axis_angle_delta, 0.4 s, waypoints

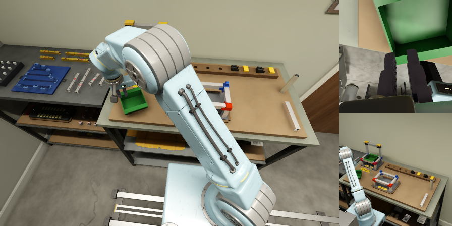R 428 453 124, 0 -1 -100, 46 -89 0, 14. Base. Camera 10 193 658, 54 6 -84, 10 -99 0

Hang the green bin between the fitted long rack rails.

position: -0.4 1.7 -3.2; rotation: 0.33 0.04 0.94 1.3
base: 0.0 0.0 0.0
